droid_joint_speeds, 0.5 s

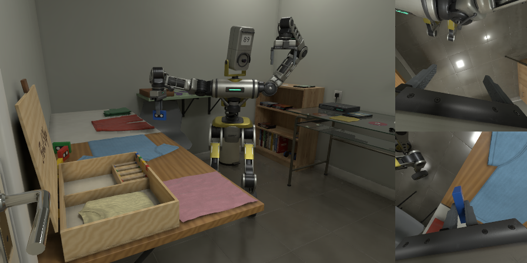R joints 126 69 -115 90 -77 99 -60, 431 -417 145, 0 0 -100, 98 -18 0, 16. L joints 13 142 34 97 -24 115 -145, 223 258 408, 0 0 -100, 0 100 0, 110. Torso joints 265. Base. Camera 1784 -69 423, -96 -10 -27, -10 99 1

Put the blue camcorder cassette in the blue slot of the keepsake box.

[0.09, 0.03, -0.05, 0.00, 0.01, 0.04, -0.59, 0.88, 0.00, 0.00, 0.00, 0.00, 0.00, 0.00, 0.00, 0.00, 0.000, 0.000, 0.000, 0.000]
